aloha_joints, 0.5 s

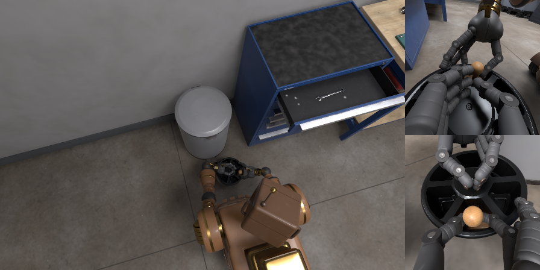R joints -15 8 88 59 -60 4, 398 -141 137, 31 67 -68, 90 -43 0, 15, tips 0 -16 145, 23 77 146, 0 17 146, -23 83 144. L joints 23 -10 33 -123 85 149, 430 -85 165, -30 -88 -36, -95 30 5, 0, tips 0 10 145, 23 -8 147, 0 -8 146, -23 -8 147. Torso joints 264. Camera 101 205 1975, 36 -7 -93, -27 -96 -3
[0.401, -0.175, 0.571, -2.154, 1.485, 2.600, 0.00, 0.000, 0.010, 0.145, 0.023, -0.008, 0.147, 0.000, -0.008, 0.146, -0.023, -0.008, 0.147, -0.263, 0.147, 1.530, 1.029, -1.051, 0.061, 0.12, 0.000, -0.016, 0.145, 0.023, 0.077, 0.146, 0.000, 0.017, 0.146, -0.023, 0.083, 0.144, 0.264]

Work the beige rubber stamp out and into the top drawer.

[0.408, -0.173, 0.537, -2.162, 1.466, 2.589, 0.00, 0.000, 0.010, 0.145, 0.023, -0.008, 0.147, 0.000, -0.008, 0.147, -0.023, -0.020, 0.151, -0.268, 0.156, 1.552, 1.042, -1.058, 0.071, 0.00, 0.000, 0.013, 0.128, 0.023, 0.077, 0.146, 0.000, -0.027, 0.117, -0.023, 0.088, 0.140, 0.264]
